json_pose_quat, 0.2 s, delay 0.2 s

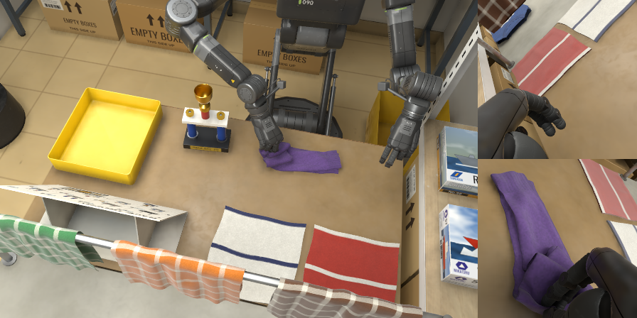R 501 -108 28, -5 -5 -100, 73 68 -7, 0, tips 15 37 125, 24 49 125, 7 50 126, -10 43 56, -22 41 51. L 547 241 127, 0 0 -100, -96 28 0, 44, tips 15 -17 125, 24 -76 125, 6 -76 125, -10 -40 66, -21 -39 59. Base. Camera 1293 -112 1173, -53 -7 -84, -14 99 1
{"right": {"position": [0.501, -0.108, 0.028], "rotation": [0.016, -0.401, -0.915, 0.032], "gripper": 0.000, "thumb": [0.015, 0.037, 0.125], "index": [0.024, 0.049, 0.125], "middle": [0.007, 0.050, 0.126], "ring": [-0.010, 0.043, 0.056], "little": [-0.022, 0.041, 0.051]}, "left": {"position": [0.547, 0.241, 0.127], "rotation": [0.001, -0.598, 0.801, 0.002], "gripper": 0.044, "thumb": [0.015, -0.017, 0.125], "index": [0.024, -0.076, 0.125], "middle": [0.006, -0.076, 0.125], "ring": [-0.010, -0.040, 0.066], "little": [-0.021, -0.039, 0.059]}, "base": [0.000, 0.000, 0.000]}

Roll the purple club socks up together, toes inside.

{"right": {"position": [0.504, -0.103, 0.038], "rotation": [0.023, -0.383, -0.922, 0.056], "thumb": [0.019, 0.073, 0.107], "index": [0.018, 0.033, 0.117], "middle": [0.004, 0.033, 0.116], "little": [-0.021, 0.041, 0.051]}, "left": {"rotation": [0.001, -0.599, 0.801, 0.001], "gripper": 0.045, "thumb": [0.014, -0.017, 0.124], "middle": [0.006, -0.077, 0.125], "little": [-0.022, -0.040, 0.059]}}
